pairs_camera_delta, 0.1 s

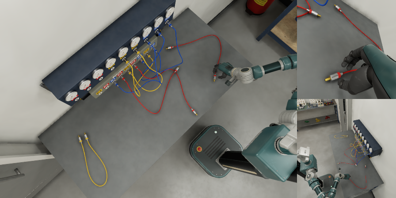R 450 -161 1343, -11 25 96, -54 -83 15, 28, tips 15 25 124, 24 68 126, 6 68 125, -10 41 65, -22 39 59. Base. Camera 1322, 0 -22 -97

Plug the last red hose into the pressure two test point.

position x=+9 y=-10 z=-14 rotation rx=-0.1 ry=+0.1 rz=+0.0 grip=-1 thumb thumb_x=+0 thumb_y=+0 thumb_z=+0 index index_x=+0 index_y=+0 index_z=+0 middle middle_x=+0 middle_y=-1 middle_z=+0 ring ring_x=+0 ring_y=-1 ring_z=+1 little little_x=+0 little_y=+0 little_z=+1
